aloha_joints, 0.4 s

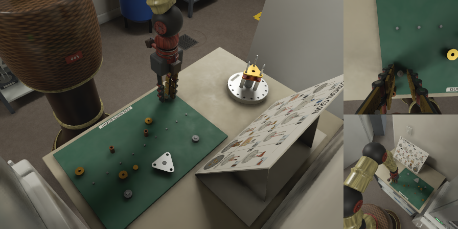R joints -20 28 46 89 0 17 20, 495 168 36, -1 0 -100, 0 -100 0, 27. Torso joints 411. Base. Camera 935 -236 666, -45 44 -78, 68 73 2
[-0.346, 0.493, 0.804, 1.554, -0.003, 0.293, 0.346, 0.21, 0.411, 0.000, 0.000, 0.000]

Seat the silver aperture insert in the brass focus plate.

[-0.347, 0.493, 0.803, 1.554, -0.003, 0.293, 0.346, 0.00, 0.411, 0.000, 0.000, 0.000]
